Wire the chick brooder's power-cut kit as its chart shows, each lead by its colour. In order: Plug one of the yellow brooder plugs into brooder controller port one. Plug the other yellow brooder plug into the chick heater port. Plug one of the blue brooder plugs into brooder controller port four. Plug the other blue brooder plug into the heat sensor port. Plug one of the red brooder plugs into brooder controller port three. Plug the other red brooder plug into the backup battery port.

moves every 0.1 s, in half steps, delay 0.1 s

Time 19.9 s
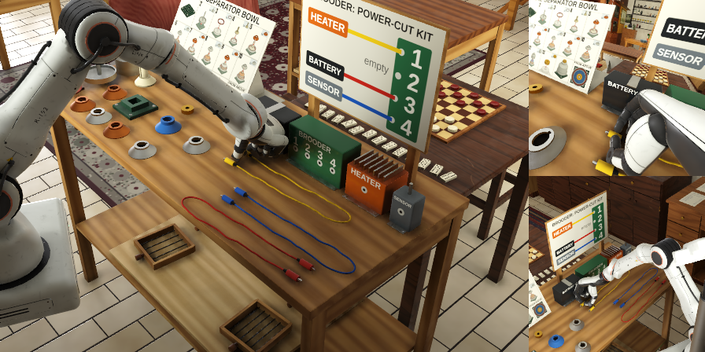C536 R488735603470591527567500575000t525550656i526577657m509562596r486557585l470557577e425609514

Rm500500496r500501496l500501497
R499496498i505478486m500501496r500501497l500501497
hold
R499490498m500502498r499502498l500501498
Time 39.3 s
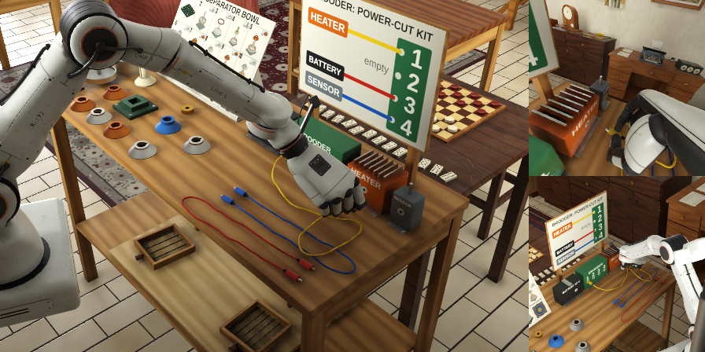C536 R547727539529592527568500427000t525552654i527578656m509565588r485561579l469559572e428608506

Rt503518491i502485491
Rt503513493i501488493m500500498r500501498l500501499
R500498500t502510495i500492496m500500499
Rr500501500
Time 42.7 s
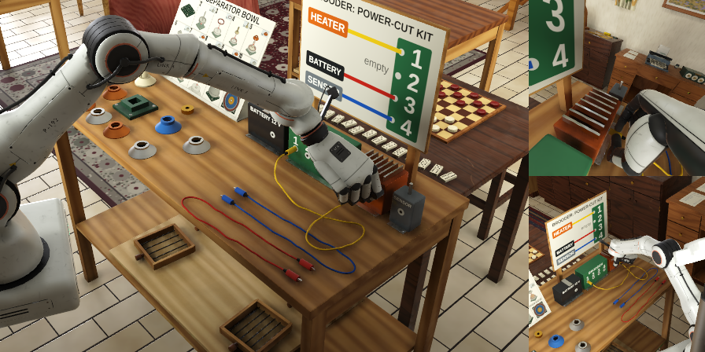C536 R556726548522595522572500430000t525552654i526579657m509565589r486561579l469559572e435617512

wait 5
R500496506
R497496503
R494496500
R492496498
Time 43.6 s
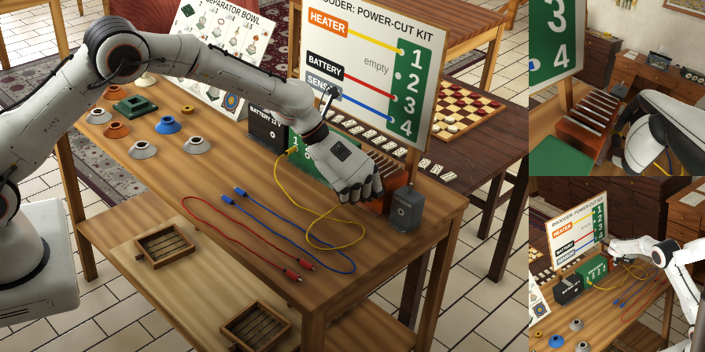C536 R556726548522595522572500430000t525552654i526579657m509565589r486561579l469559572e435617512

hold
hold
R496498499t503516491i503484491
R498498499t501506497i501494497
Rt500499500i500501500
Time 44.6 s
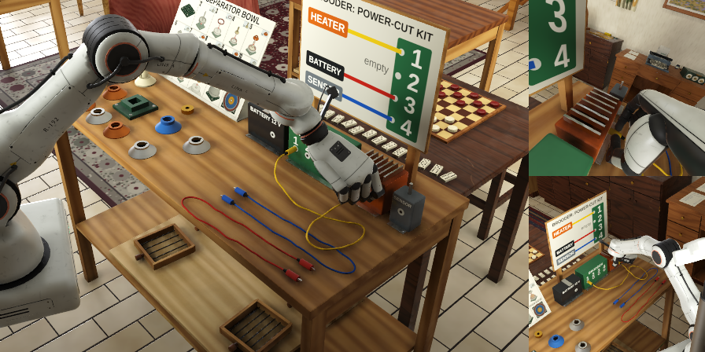C536 R556726548522595522572500431005t526548654i526584657m509564590r486561580l468559572e434617511

R497476497t499497500i499505499m500499508r500497508l501499506
R493456496499500502500i500501500m499500509r500498505l502497506
R484450498500492506500t499499500i500501500m499499507r500498509l501499507
R475456500498484514500m500500503r500499507l501499506
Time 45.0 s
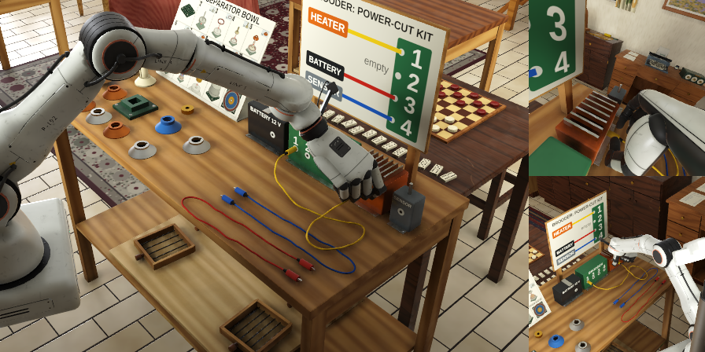C536 R555720548521595522572500431010t525545654i525589656m509563600r486558586l470556579e432613510

R473466499497478518500m500500503r500499506
R471472501499474520500m500500503
R467482500499470520500l500500501
R464482503501468519500i500499500
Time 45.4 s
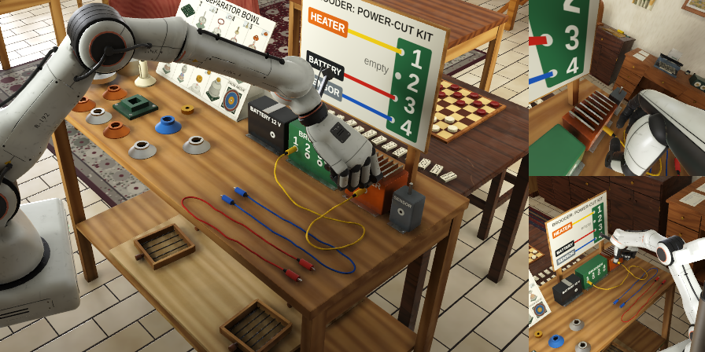C536 R548714548505597522582509444011t524544654i525590656m509562604r486557594l470555584e429608506

R458488504503468519500m500500501
R454488503504466517500
R448492503504466517500
R445494504504466516500
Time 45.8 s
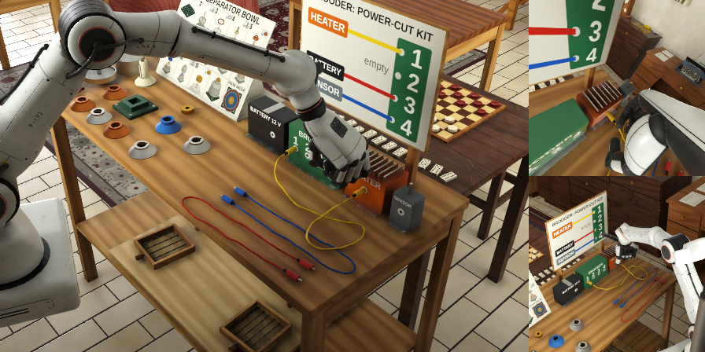C536 R538712549487597522592520466010t524544654i525590656m509562605r486557594l469555585e426605503

R445498504507466514500
R448498503509464515500
R450500502509464513500
R454498503510466509500
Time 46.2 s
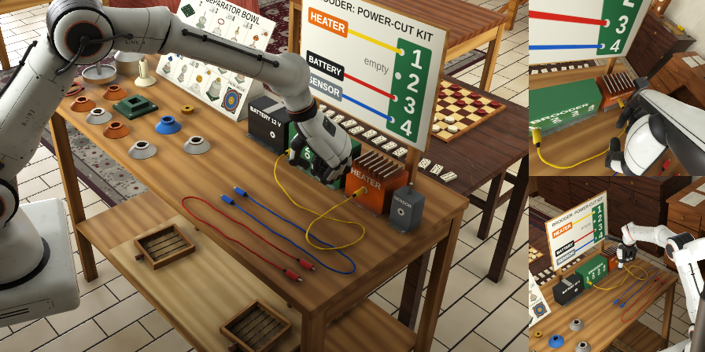C536 R525712550470593519595531494010t524544654i525590656m509562605r486557594l469555585e423601499

R450500502513466507500
R450498502513466505500
R448500503514466504500
R441500503514466502500
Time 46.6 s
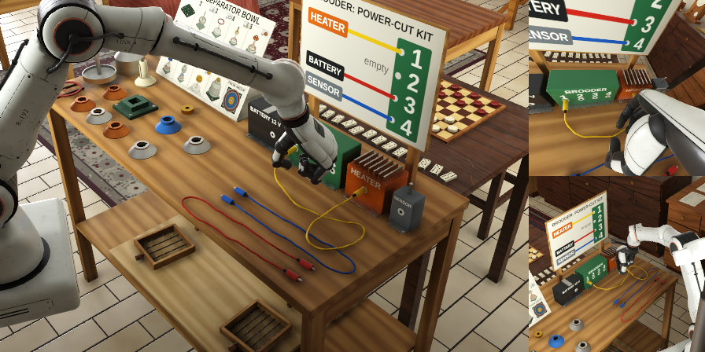C536 R515712551463591518592534518010t524544654i525590656m509562605r486557594l469555585e420599496

R439500503516466500500
R441502503516468500500
R446508502517470498500
R448510501517470496500
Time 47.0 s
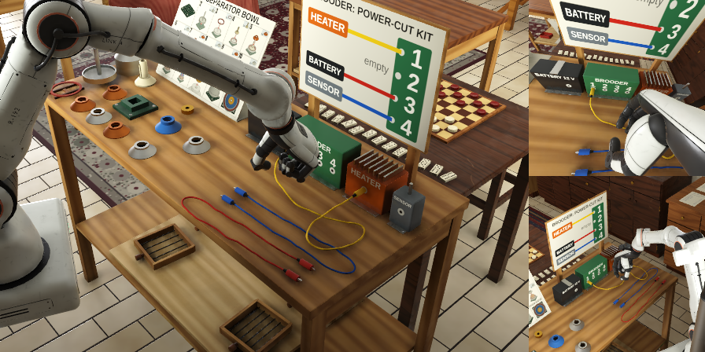C536 R502712552459590517585530544010t524544654i525590656m509562605r486557594l469555585e416595493

R454510501518472492500
R461514500519474490500
R463522501517476490500
R463532501517478490500
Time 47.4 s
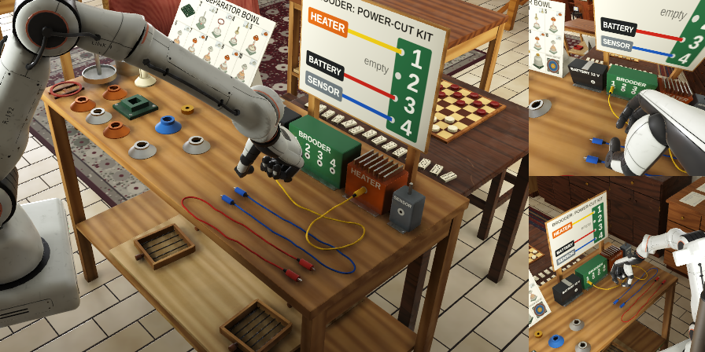C536 R492716553462590520573516566010t524544654i525590656m509562605r486557594l469555585e414594491

R471538499516482488500
R482540497514484487500
R491532496511488488500
R495524497508494492500
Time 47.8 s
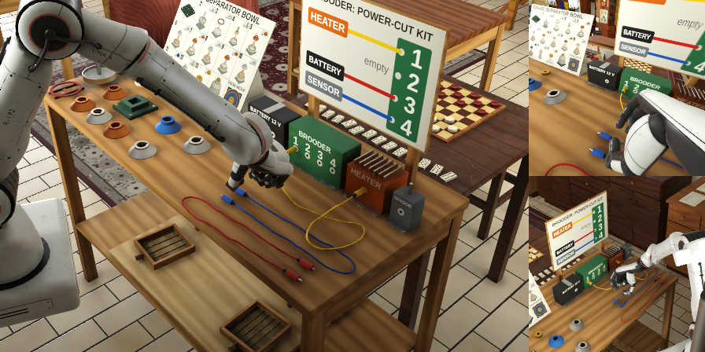C536 R488723553467591524566504575010t524544654i525590656m509562605r486557594l469555585e418596490

R499512498
R498506499502500499500
hold
R496500499500500500500
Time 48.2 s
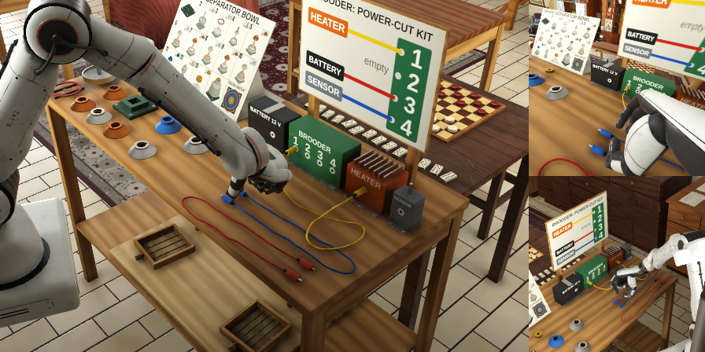C536 R488726553469591526564500577010t524544654i525590656m509562605r486557594l469555585e419597490

hold
hold
hold
R492508516500504500500
R485520535500508500500
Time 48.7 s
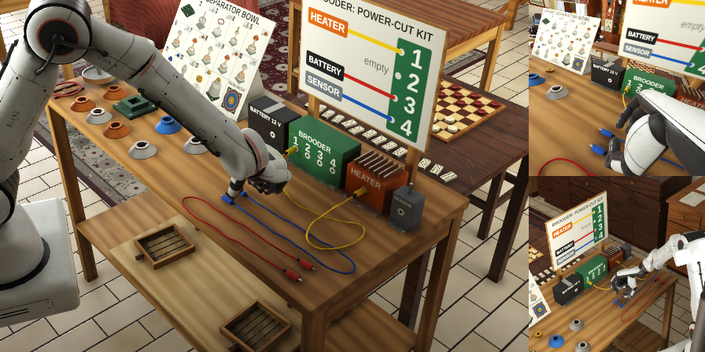C536 R488726553469591526565500576010t524544654i525590656m509562605r486557594l469555585e419597491

R485528533500506500500
R494530521501504498500
R504524516
R511514515
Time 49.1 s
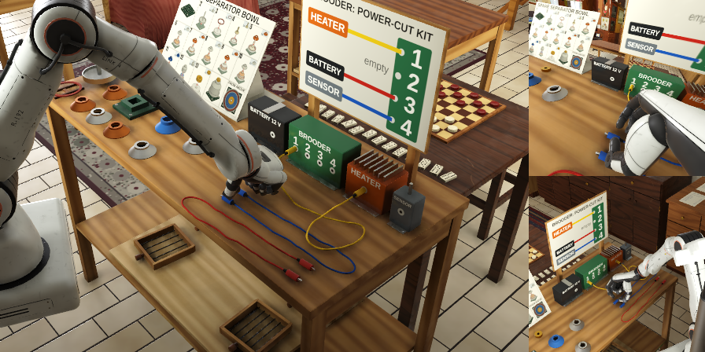C536 R486733560470591527567500574010t524544654i525590656m509562605r486557594l469555585e422599494

R514506516
R513504514
R503506505
R497510497
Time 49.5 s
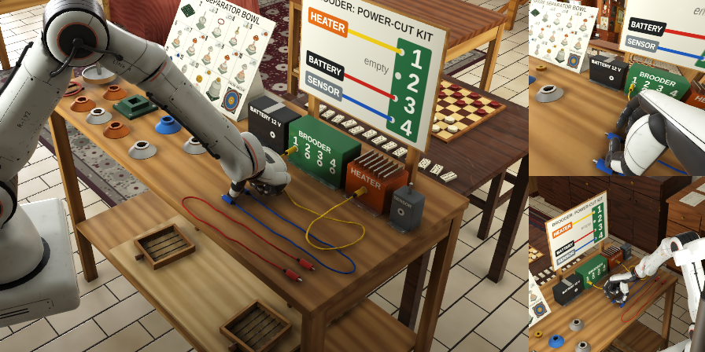C536 R489735563470591527567500574010t524544654i525590656m509562605r486557594l469555585e424601496

R494512492
R493516494t500498501
Rt498497501
R491512496t498500501i500498500
